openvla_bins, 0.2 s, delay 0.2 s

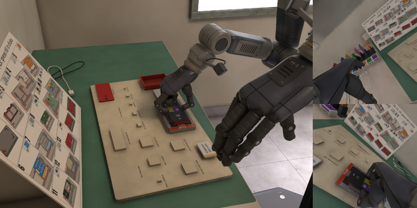R 54 23 921, 1 84 55, -96 16 -23, 27, tips 16 18 107, 16 76 108, 6 44 68, -10 41 60, -21 40 54. L 148 54 470, 0 84 55, 96 -15 23, 96, tips 15 12 123, 21 -106 124, 4 -106 125, -13 -107 122, -28 -104 102. Base. Camera 1350, 0 -84 -54

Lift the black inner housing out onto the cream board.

128 126 127 128 128 128 33 128 128 128 128 128 128 128 128 127 128 128 128 127 129 127 128 128 128 128 128 128 255 128 128 128 128 128 128 128 128 128 128 128 128 128 128 128 128 128 128
